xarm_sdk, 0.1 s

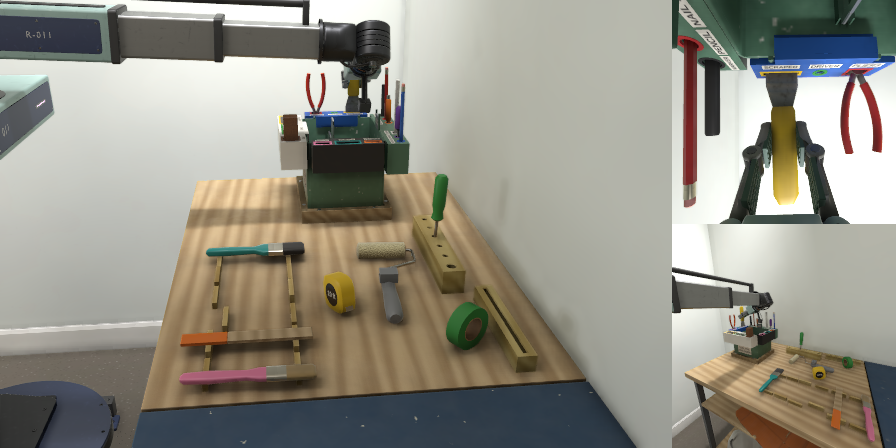R 823 194 248, -5 87 -49, -100 -6 0, 24. Base. Camera 644 -1292 560, 8 91 -41, 100 -9 0
arm.set_servo_cartesian([822.7, 194.1, 248.2, 180.0, 60.4, -86.4])
arm.set_gripper_position(214)
base.move(0.0, 0.0, 0.0)

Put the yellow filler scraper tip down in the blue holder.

arm.set_servo_cartesian([821.8, 195.2, 241.2, 179.1, 60.7, -87.1])
arm.set_gripper_position(0)
